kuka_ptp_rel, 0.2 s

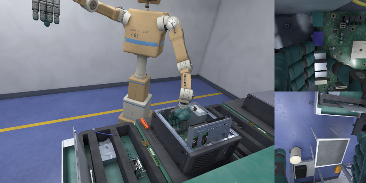R joints 95 29 29 -155 109 132, 752 -281 770, 28 9 -96, 61 75 25, 156, tips 0 -96 181, 43 93 184, 14 93 184, -14 93 184, -43 93 184. L joints 18 31 62 28 -79 -145, 505 490 153, 7 4 -100, 73 68 8, 21, tips 0 24 179, 43 -22 183, 14 -22 183, -14 -22 183, -43 -22 183. Torso joints 738. Camera 1391 484 885, -82 -30 -49, -38 92 9

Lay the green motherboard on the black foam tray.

R: PTP_REL {A1 -0.07, A2 0.01, A3 0.19, A4 0.03, A5 0.10, A6 0.05}
L: PTP_REL {A1 -0.05, A2 0.01, A3 0.09, A4 0.02, A5 -0.02, A6 0.02}
L: GRIP(5.7)
